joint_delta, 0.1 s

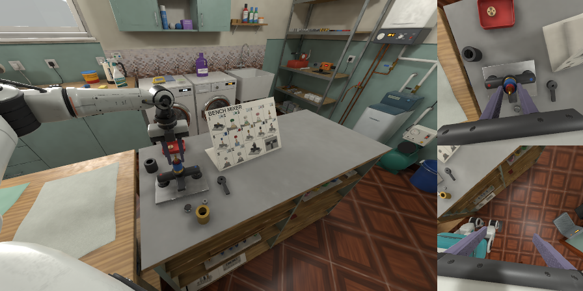R joints 10 132 23 108 -38 102 -150, 290 -332 431, 0 0 -100, 0 -100 0, 128. L joints 107 58 -113 91 -82 81 -109, 488 360 138, 0 0 -100, 64 -76 0, 39. Torso joints 372. Base. Head 22 38. Camera 150 33 554, 73 30 -61, 38 -93 0

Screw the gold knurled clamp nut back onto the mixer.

L505500502500502507515524 B500500500 E499500
